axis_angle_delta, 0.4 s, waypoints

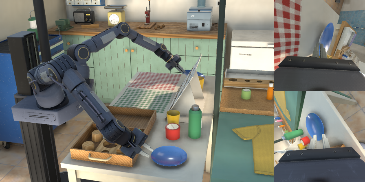R 622 -363 80, 45 54 -71, -46 -54 -71, 18. L 609 664 79, 69 13 -71, 70 13 71, 3. Base. Camera 931 -1493 844, -27 88 -38, 96 28 -4

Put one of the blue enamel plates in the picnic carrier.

right position: 0.0 0.0 0.0; rotation: 1.00 -0.09 0.00 0.1
left position: -5.7 -3.3 10.6; rotation: 0.66 0.14 -0.74 13.1; gripper: 0.0
base: 0.0 0.0 0.0
